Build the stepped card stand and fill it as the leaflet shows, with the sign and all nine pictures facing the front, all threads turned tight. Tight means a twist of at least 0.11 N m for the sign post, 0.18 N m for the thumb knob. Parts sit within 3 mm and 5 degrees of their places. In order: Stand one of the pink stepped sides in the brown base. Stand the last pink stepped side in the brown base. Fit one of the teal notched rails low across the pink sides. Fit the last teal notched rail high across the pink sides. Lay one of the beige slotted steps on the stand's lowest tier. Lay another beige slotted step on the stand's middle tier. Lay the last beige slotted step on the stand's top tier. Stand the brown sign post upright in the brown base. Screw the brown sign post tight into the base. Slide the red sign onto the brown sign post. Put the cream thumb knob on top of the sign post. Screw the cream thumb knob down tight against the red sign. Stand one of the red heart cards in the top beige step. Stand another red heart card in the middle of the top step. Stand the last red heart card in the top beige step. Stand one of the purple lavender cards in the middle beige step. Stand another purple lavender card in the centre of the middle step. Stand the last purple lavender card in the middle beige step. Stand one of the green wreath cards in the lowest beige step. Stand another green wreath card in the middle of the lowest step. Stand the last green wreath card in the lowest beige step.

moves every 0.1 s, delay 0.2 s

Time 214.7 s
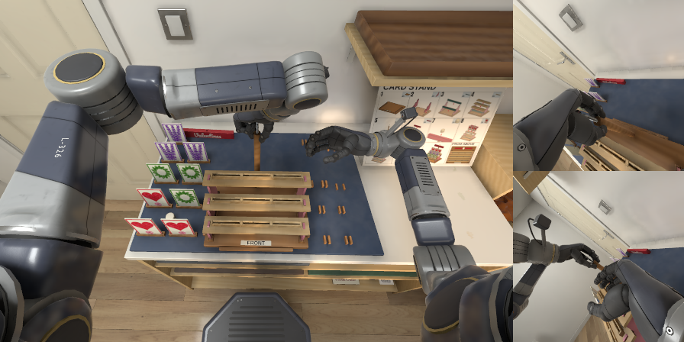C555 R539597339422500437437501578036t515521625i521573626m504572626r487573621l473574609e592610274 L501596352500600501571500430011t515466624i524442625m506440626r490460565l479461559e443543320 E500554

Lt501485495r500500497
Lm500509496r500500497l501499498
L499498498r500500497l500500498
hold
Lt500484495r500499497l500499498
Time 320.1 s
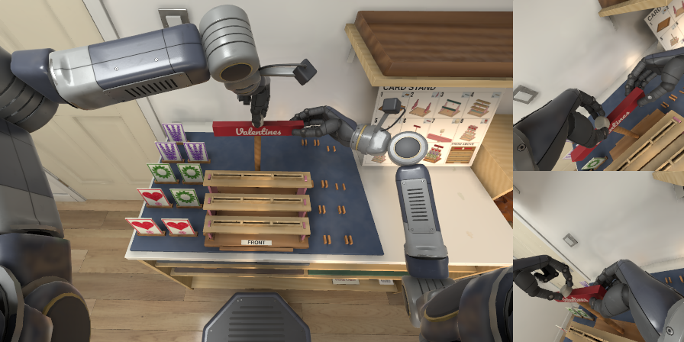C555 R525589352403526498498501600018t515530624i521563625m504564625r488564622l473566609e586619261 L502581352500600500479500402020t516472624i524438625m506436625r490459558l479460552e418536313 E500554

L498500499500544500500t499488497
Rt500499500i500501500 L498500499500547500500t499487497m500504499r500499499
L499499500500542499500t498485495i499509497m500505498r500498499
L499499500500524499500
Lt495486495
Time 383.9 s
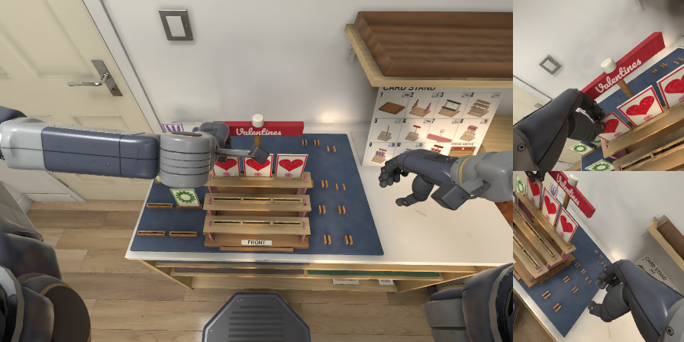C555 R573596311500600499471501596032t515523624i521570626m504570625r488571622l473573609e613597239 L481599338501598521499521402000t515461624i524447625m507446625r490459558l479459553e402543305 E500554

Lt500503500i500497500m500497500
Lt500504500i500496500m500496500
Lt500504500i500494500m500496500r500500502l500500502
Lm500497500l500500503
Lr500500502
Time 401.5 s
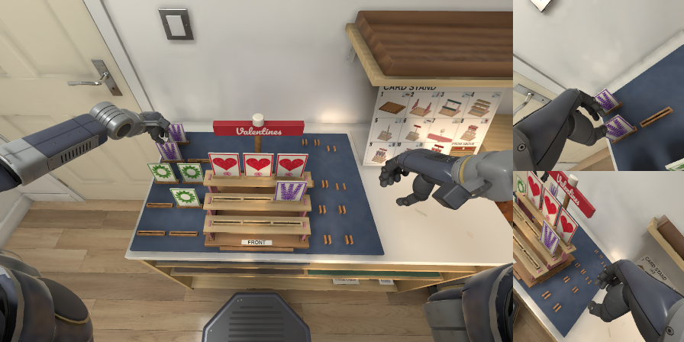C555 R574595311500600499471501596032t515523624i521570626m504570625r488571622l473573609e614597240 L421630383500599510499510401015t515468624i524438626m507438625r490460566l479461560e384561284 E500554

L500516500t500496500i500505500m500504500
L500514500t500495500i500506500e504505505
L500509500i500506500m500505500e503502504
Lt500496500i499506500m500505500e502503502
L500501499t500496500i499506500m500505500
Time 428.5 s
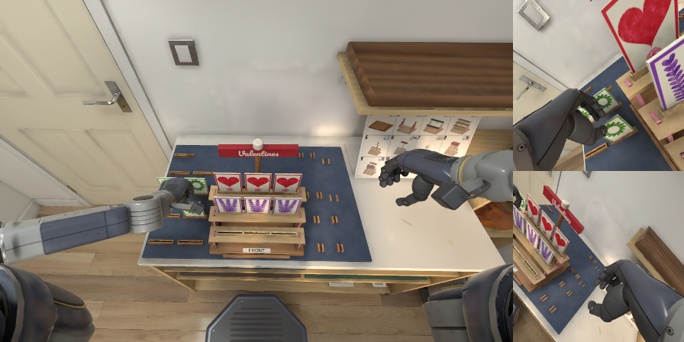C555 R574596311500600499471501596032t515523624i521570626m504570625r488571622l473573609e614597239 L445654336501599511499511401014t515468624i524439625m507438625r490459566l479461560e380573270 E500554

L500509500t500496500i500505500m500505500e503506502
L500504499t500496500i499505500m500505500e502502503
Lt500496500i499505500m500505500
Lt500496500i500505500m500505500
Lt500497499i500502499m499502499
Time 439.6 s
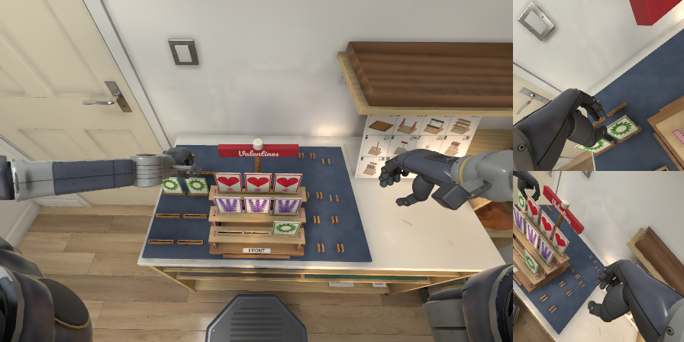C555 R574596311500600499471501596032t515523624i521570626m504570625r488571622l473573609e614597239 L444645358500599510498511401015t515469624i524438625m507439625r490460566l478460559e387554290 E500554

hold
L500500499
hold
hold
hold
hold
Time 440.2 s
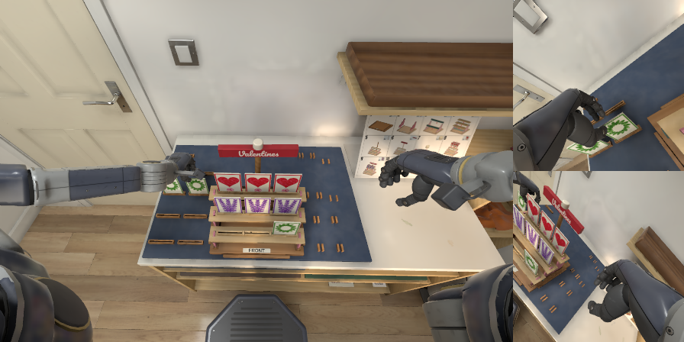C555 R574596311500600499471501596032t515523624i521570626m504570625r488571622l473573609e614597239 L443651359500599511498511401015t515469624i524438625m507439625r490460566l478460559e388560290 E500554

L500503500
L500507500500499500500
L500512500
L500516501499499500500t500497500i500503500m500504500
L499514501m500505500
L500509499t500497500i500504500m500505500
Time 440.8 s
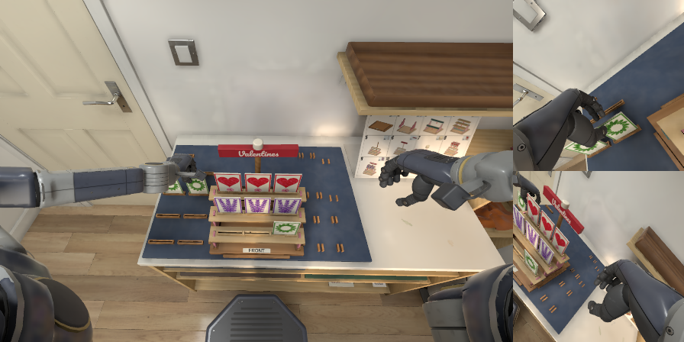C555 R574596311500600499471501596032t515523624i521570626m504570625r488571622l473573609e614597239 L443655360500599511499511401015t515469624i524438625m507439625r490460566l478460559e388563290 E500554

L500504499t500497501i500504501m500505500
L499501499i500504500m500505500
Lt500496500i500505500m500505500
Lt500494500i500506500
Lt500496499i499501500m499502499
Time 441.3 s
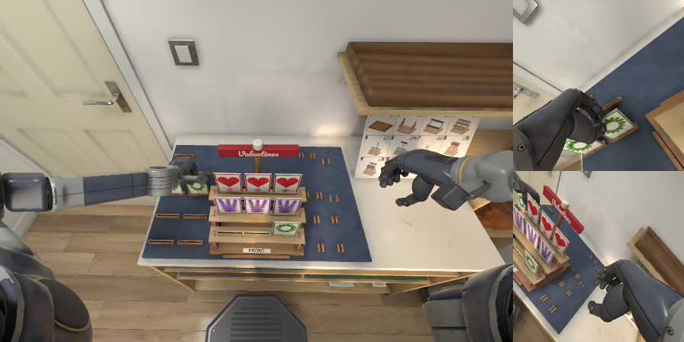C555 R574596311500600499471501596032t515523624i521570626m504570625r488571622l473573609e613597239 L443659360500600510499510400004t515464625i524444626m507446625r490460566l478460559e389567291 E500554

L500499499t501489496i498503497m499505496r500500498l501500499
L500495499t502483493i498507496m499509495r500500497l501500497
L500490499t503481492i498507495m499510495e499490502
L500488499t502481493i498508496m499511495r500500497l501500498e499489502
L500489499t502482493r500500497l501499498e499491501
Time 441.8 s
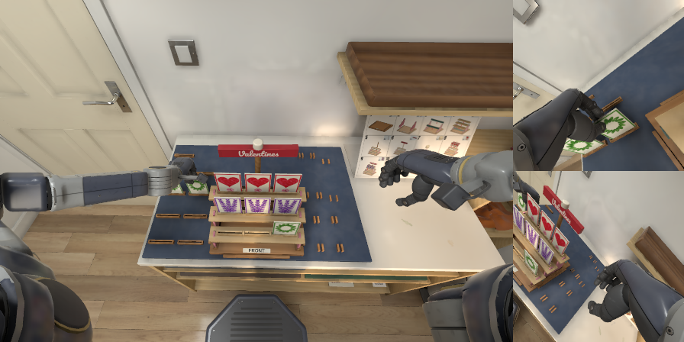C555 R574596311500600499471501596032t515523624i521570626m504570625r488571622l473573609e613597239 L443658360500600510499510400000t515461624i523448625m506448625r490460564l479460558e389566291 E500554

L500493499i499509496l500500498e500494501
Lr500500497l500500498e500497501
hold
Li498508497m498511494r500499497l500499498
hold
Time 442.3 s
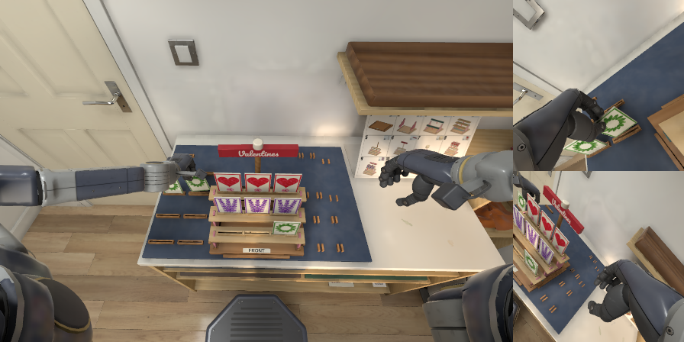C555 R574596311500600499471501596032t515523624i521570626m504570625r488571622l473573609e614597239 L443654360500600510499510401000t515461624i524447625m507448625r490460560l479460554e389562291 E500554

hold
Lt501482493r500499498l500499498
Le497509494
Le495516489
L499496498r500498499e494513488
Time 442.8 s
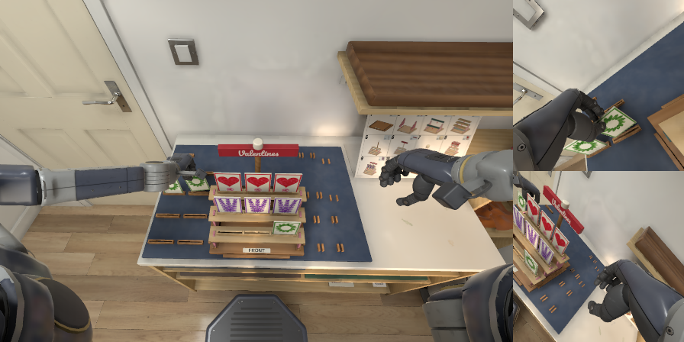C555 R574595311500600499471501596032t515523624i521570626m504570625r488571622l473573609e614597239 L443654360500600510499510400000t515460624i524447625m506448625r490459557l478459552e389562291 E500554

L500491496e495506491
L501483492e494494493
L502472488501501500500
L503461484
L503454481e492465492
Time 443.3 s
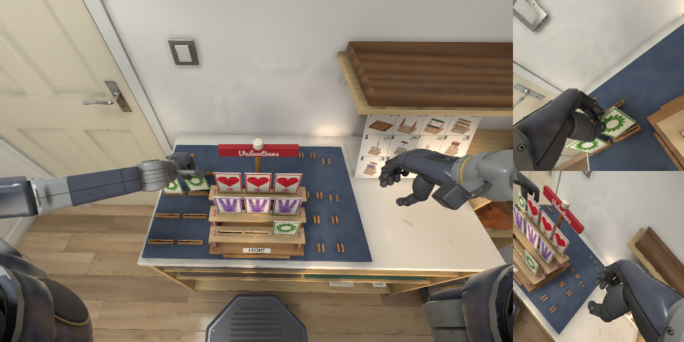C555 R574595311500600499471501596032t515523624i521570626m504570625r488571622l473573609e614597239 L443650359500599510499510401000t515461624i524447625m506448625r490457556l478458551e386566286 E500554

L503451480e493457491
L503450480499501501500
L505450479
L507451477500501500500e498468483
L512455475e495488483
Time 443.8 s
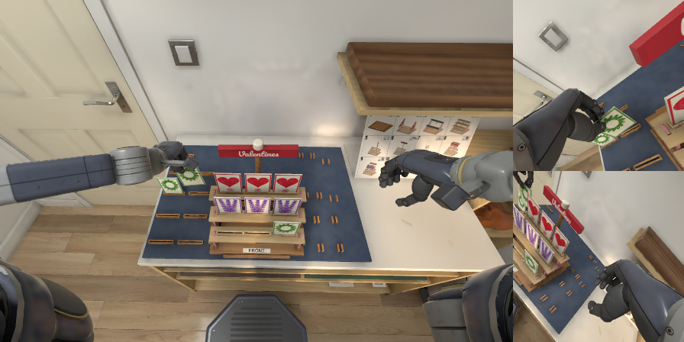C555 R574596311500600499471501596032t515523624i521570626m504570625r488571622l473573609e613597239 L445626349500599511498511401000t515461624i524447625m506448625r490457556l478458550e381547280 E500554

L520460471e498501493
L528468469t500482493e503509509
L534478468500501500500e511506524
L540489468e522500540
L543499468e534499553
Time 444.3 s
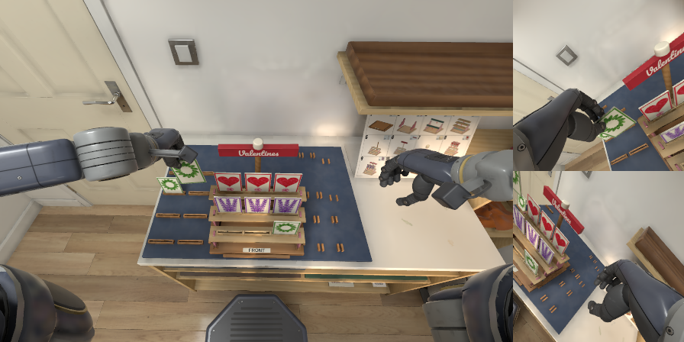C555 R574595311500600499471501596032t515523624i521570626m504570625r488571622l473573609e614597240 L454602335500599511497511401000t515461624i524447625m506448625r490457556l478458550e380540275 E500554

L544509470500501501500e545504561
L542520473e556509561
L539528477e561512554
L536534481500501500500e561519543
L533539483e558530532
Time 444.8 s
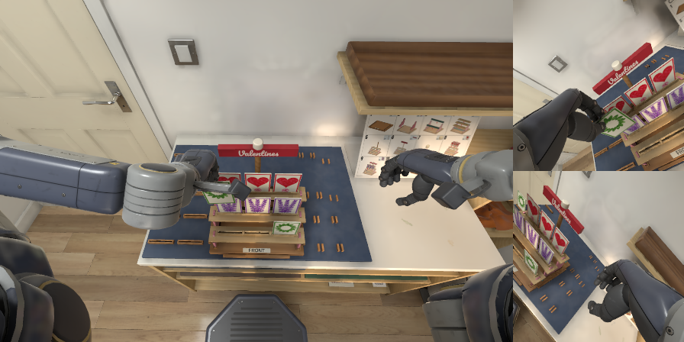C555 R573596311500600499471501596032t515523624i521570626m504570625r488571622l473573609e614597240 L476604318499599512495512401000t515461624i524447625m506448625r490457556l478458550e400542303 E500554

Re501500502 L531541485500502501500e554535522
L526540489e543532513
L519538495500501500500e530527505
L511530499500501500500
L504520502e502514499
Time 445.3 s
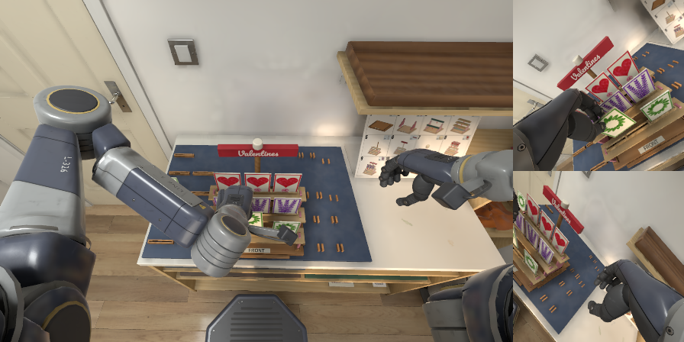C555 R573596311500600499471501596032t515523624i521570626m504570625r488571622l473573609e613597239 L494625310498599512493512401000t515461624i524447625m506448625r490457556l478458550e430557319 E500554

L500510503e495510498
L498503501
Lt499482493m499512493
hold
hold
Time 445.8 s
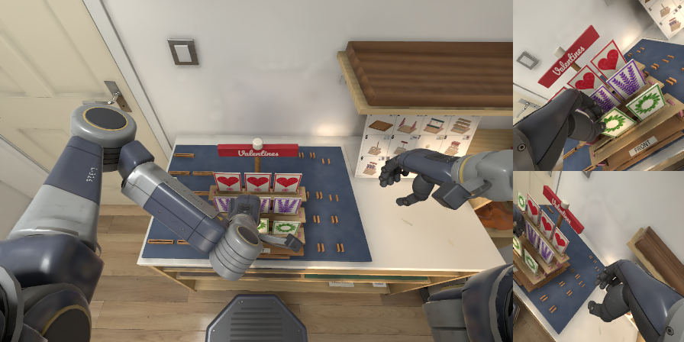C555 R573595311500600499471501596032t515523624i521570626m504570625r488571622l473573609e614597240 L497635311498599512492511401000t515461624i524447625m506448625r490457556l478458550e434565319 E500554

Lt502481493m503512493
L499500499
Lm501511494
Lt499481492m497508496
hold
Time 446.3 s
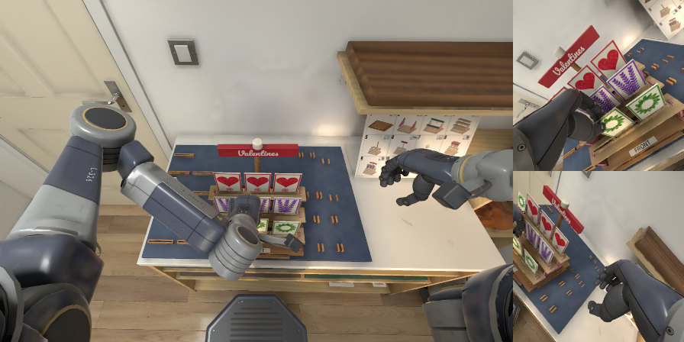C555 R573595311500600499471501596032t515523624i521570626m504570625r488571622l473573609e613597240 L497635311498599512492512401000t515462624i524448625m509450624r490457556l478458550e433565319 E500554

hold
L499500500499501498500t500481492i497507497m498510494
L499500501497501496500
L498500501496501496500
L498500500496501496500
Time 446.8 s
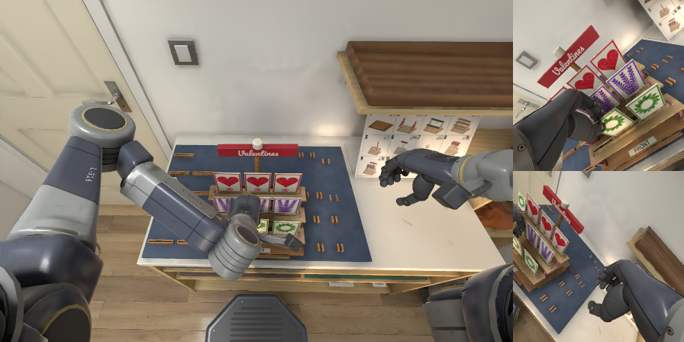C555 R573595311500600499471501596032t515523624i521570626m504570625r488571622l473573609e613597240 L497635311499599511492511401000t514461624i524448625m507449625r490457556l478458550e432564319 E500554

L499500500497501498500
hold
L499499499
hold
hold
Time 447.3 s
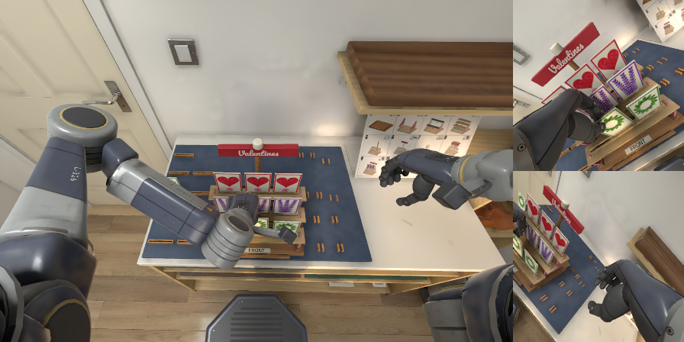C555 R573595311500600499471501596032t515523624i521570626m504570625r488571622l473573609e614597240 L497636312504600505491505401000t514461624i523448625m508449625r490457556l478458550e427563317 E500554

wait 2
L500501499t501481492i499506497m498511494
L500502499500500499500
L499504499
L498506499
L499506499500500501500
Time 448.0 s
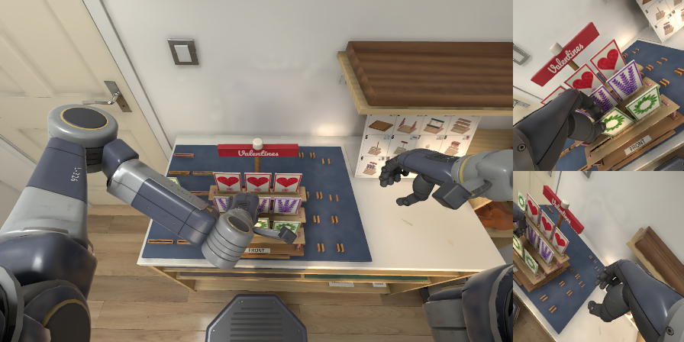C555 R573595311500600499471501596032t515523624i521570626m504570625r488571622l473573609e613597240 L497636312504600505490506401000t515461624i523448624m509449625r490457556l478458550e426564317 E500554

L500504499
L500502499500500501500
Li499505498
hold
hold
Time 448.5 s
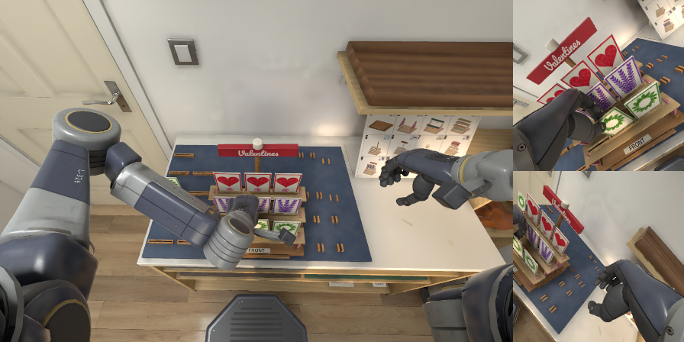C555 R573595311500600499471501596032t515523624i521570626m504570625r488571622l473573609e614597240 L497639312503600505490505401000t515461624i523448624m509449625r490457556l478458550e427565317 E500554

L501502499501500503500
L504504499501500505500
L504505499e511501503
L502506499e507502500
L501505499i499505499m496512493e503502500
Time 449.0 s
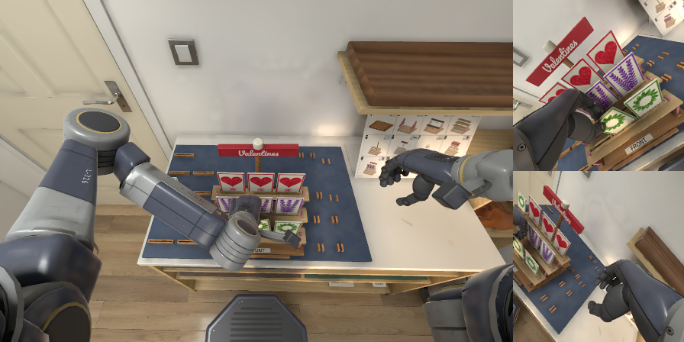C555 R574595311500600499471501596032t515523624i521570626m504570625r488571622l473573609e614597240 L498639312499600506490506401000t514461624i523447624m509449625r490457556l478458550e431566318 E500554

hold
Lt504481493
hold
hold
L501496498
L501490498t505480492
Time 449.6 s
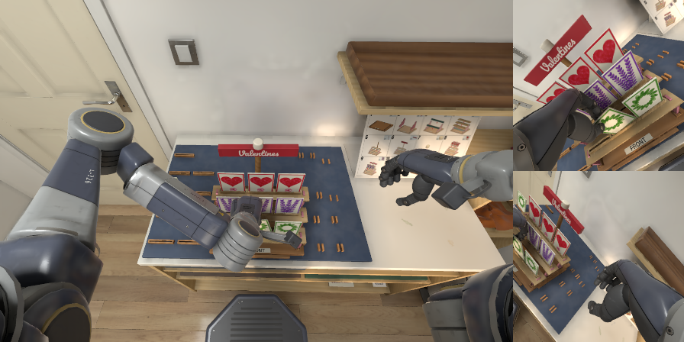C555 R574596311500600499471501596032t515523624i521570626m504570625r488571622l473573609e614597240 L498640312499600506490506401000t512461624i523448625m509449625r490457556l478458550e432566318 E500554

L499487499
L498487499
L499491499
hold
Lt505480492m496513492
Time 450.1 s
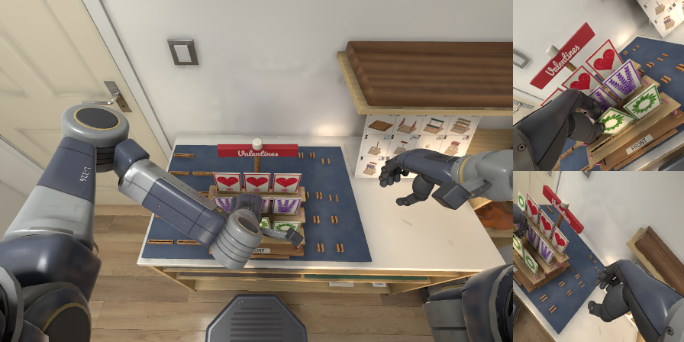C555 R573596311500600499471501596032t515523624i521570626m504570625r488571622l473573609e613597239 L498636312499600506490506401000t513461624i523447625m509449625r490457556l478458550e431564318 E500554

hold
hold
L499501499500500503500
L499503499500500505500
L500504499500501506500e513497503
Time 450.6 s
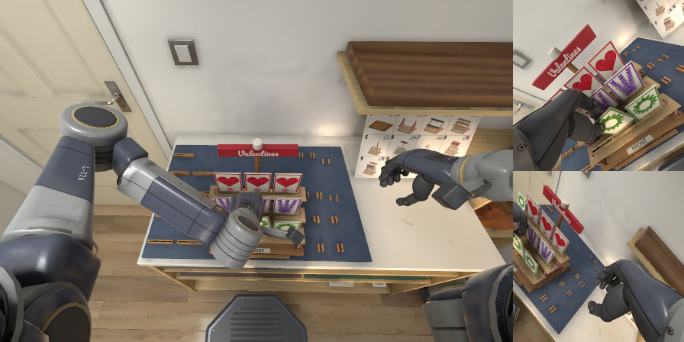C555 R573596311500600499471501596032t515523624i521570626m504570625r488571622l473573609e613597239 L498635312499600506490506401000t514461624i523447625m508449625r490457556l478458550e431564318 E500554

L500503499500501505500
L500501500500501503500
hold
L498500499
Lt506480492m496514492
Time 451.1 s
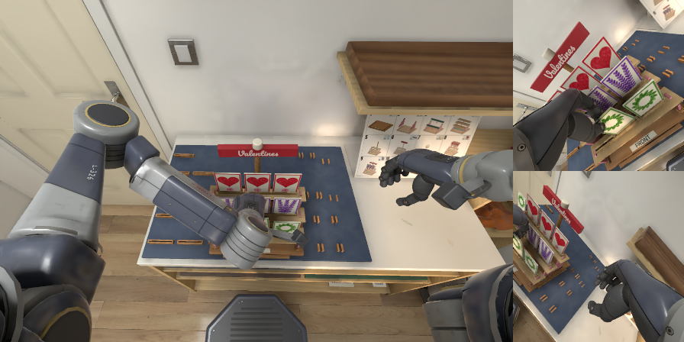C555 R573596311500600499471501596032t515523624i521570626m504570625r488571622l473573609e613597239 L498637312490599505488504401000t514461624i523447625m508449625r490457556l478458550e436563319 E500554

hold
hold
hold
Lm497512493
L499501498500500501500
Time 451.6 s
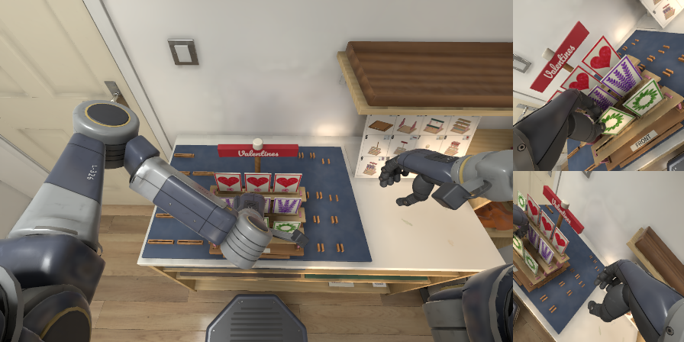C555 R573596311500600499471501596032t515523624i521570626m504570625r488571622l473573609e613597239 L498637312490599505488504401000t514461624i523447625m507450625r490457556l478458550e436563319 E500554

L498504498
L498506499
L499506499
L499506498500500502500
L498506498
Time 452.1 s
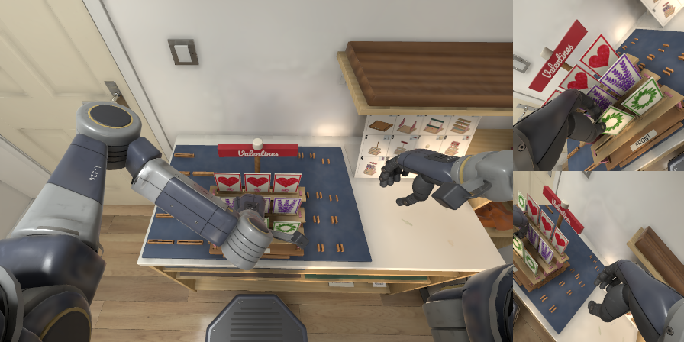C555 R573596311500600499471501596032t515523624i521570626m504570625r488571622l473573609e613597240 L498638312489599506488504401000t515461624i523447626m509450624r490457556l478458550e436564319 E500554

hold
hold
L496498499
L496493498
L498493499
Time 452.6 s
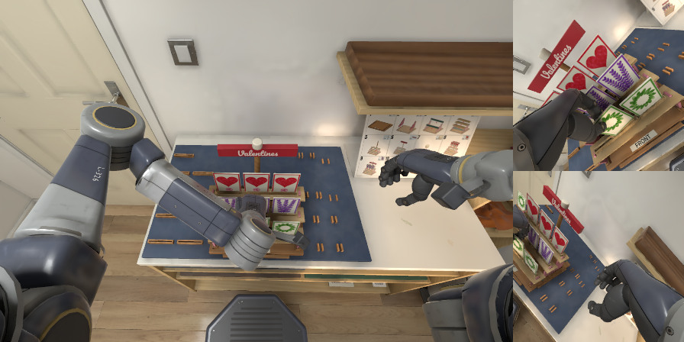C555 R573596311500600499471501596032t515523624i521570626m504570625r488571622l473573609e613597240 L498638312487599506488505401000t516461624i523447626m508450624r490457556l478458550e437565320 E500554

hold
hold
Lt502481492
hold
hold
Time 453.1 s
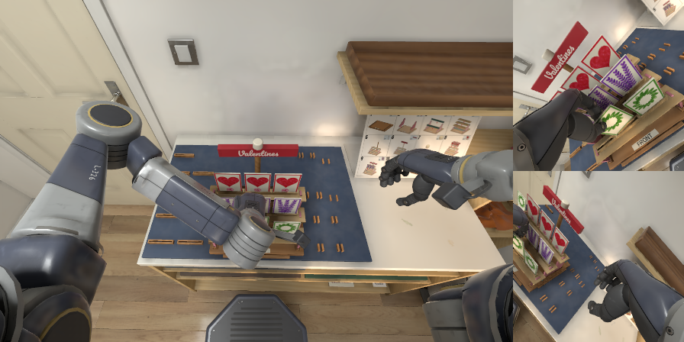C555 R573596311500600499471501596032t515523624i521570626m504570625r488571622l473573609e613597239 L498636312487599506488504401000t517461624i523446626m508450624r490457556l478458550e437564320 E500554

L499500499500503499500
L498500498499505498500
L498500498499506497500e489492499
L498500499499506497500
L498500499500505498500
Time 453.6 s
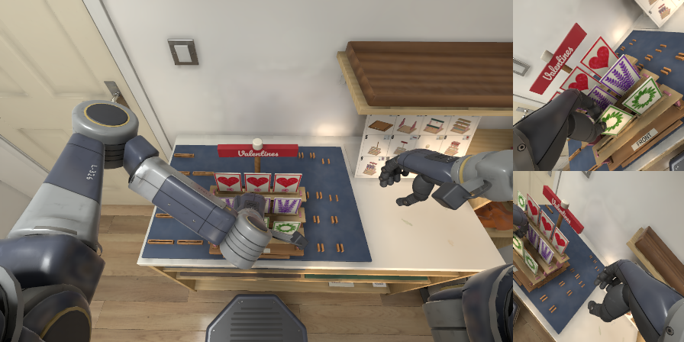C555 R573596311500600499471501596032t515523624i521570626m504570625r488571622l473573609e613597239 L498637312489599505484504401000t516461624i523446626m508450624r490457556l478458550e435563319 E500554

L498500499500505498500
Lt501481492i499507497
hold
hold
hold
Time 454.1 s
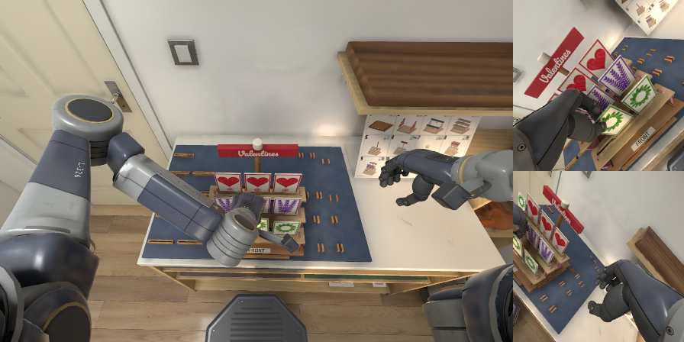C555 R573596311500600499471501596032t515523624i521570626m504570625r488571622l473573609e613597239 L498637312493600505475504403000t516461624i524446626m508450624r490457556l478458550e430560319 E500554

hold
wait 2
L500501500500499501500
L500502500501498502500
L500503499501498501500
L499505499
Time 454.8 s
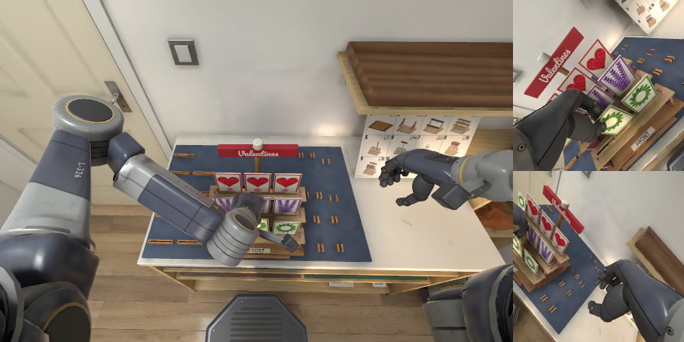C555 R573596311500600499471501596032t515523624i521570626m504570625r488571622l473573609e613597239 L498637312492600505476503403000t516461624i524447625m508450624r490457556l478458550e431560319 E500554

L499506499500500501500
L499505499500500502500
hold
hold
hold
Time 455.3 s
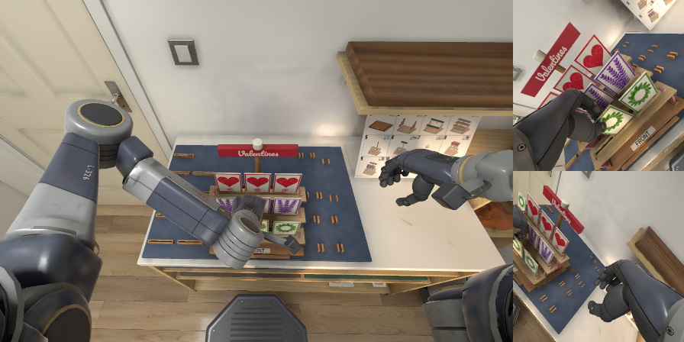C555 R573596311500600499471501596032t515523624i521570626m504570625r488571622l473573609e613597239 L498640312490599506478503403000t516461624i524447625m508450624r490457556l478458550e433563319 E500554

L502501499500500502500
L504503499500500504500
L503505499501500503500t500481493m497511494
L501505499
L499503499
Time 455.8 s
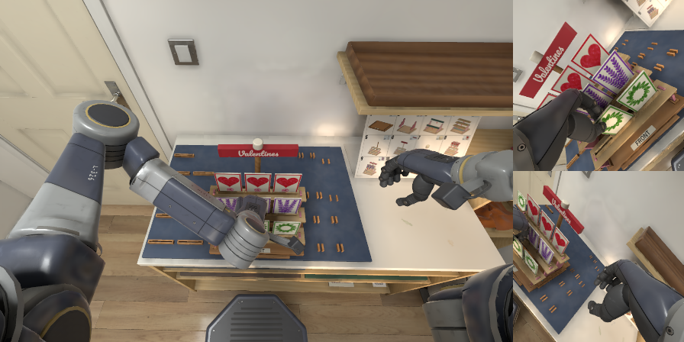C555 R573596311500600499471501596032t515523624i521570626m504570625r488571622l473573609e613597239 L499641312486599506478503403000t516461624i524447625m508450624r490457556l478458550e436563319 E500554

hold
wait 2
Lt500485494i499505498m497509495
Lt500495499i500502500m499503499
Lt500501500i500499500m501499500
Lt500502500i500498500m501498500
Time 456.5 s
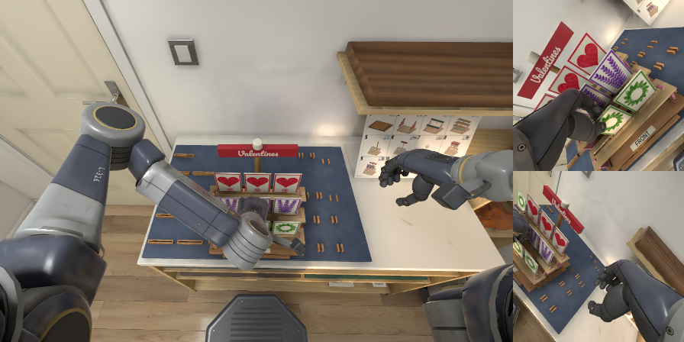C555 R573596311500600499471501596032t515523624i521570626m504570625r488571622l473573609e613597240 L499642312485599507478503403000t516461624i524446625m508449625r490457556l478458550e437564320 E500554

Lt500503500i500497500m501497500
Lt500504500i500496500m500496500
Lt500505500i500495500m499492500r500502504l500501504
Lt500502500i499496500l500501503
Lm498496501r500502507l501502505
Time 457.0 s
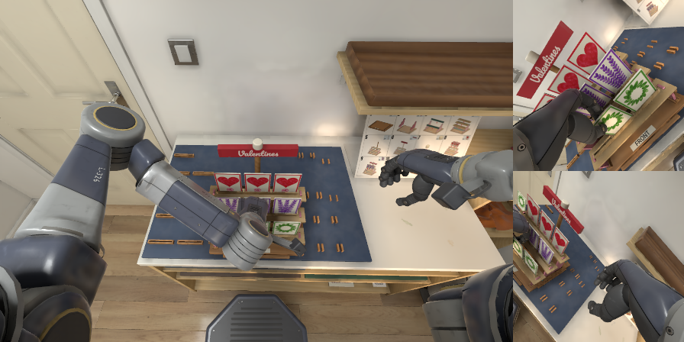C555 R573596311500600499471501596032t515523624i521570626m504570625r488571622l473573609e613597239 L499642312485599506478503403008t516466624i524442626m509445625r490457556l478458551e437565319 E500554

Lr500501504l500501502
Lr500500504l500500502
Lr500500502l500500502
Lr500500502
Lr500500502l501500502
hold
